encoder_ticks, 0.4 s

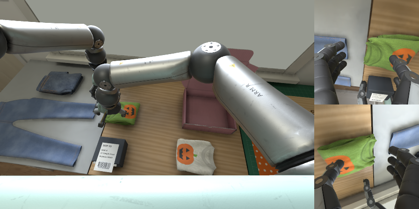R joints 83 -12 -102 81 -64 -21 100, 465 223 105, 25 25 -93, 14 95 29, 93, tips 0 -58 145, 23 52 146, 0 53 147, -23 52 146. L joints 98 28 -125 78 -70 17 -137, 568 262 102, -15 7 -99, -10 -99 -5, 92, tips 0 58 146, 23 -52 147, 0 -52 147, -23 -52 147. Torso joints 750. Base. Head 0 57. Camera 126 2 703, 54 0 -84, 0 -100 0
2993,1909,887,2969,1321,1814,3187,93,0,-58,145,23,52,146,0,53,147,-23,52,146,3167,2365,628,2930,1253,2245,488,92,0,58,146,23,-52,147,0,-52,147,-23,-52,147,750,0,0,2048,2047,2699

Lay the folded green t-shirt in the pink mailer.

2993,1953,893,3023,1314,1808,3193,65,0,-45,145,23,34,146,0,36,147,-23,35,147,3167,2390,634,2942,1272,2250,466,63,0,46,145,23,-33,147,0,-33,147,-23,-33,147,750,0,0,2048,2047,2699
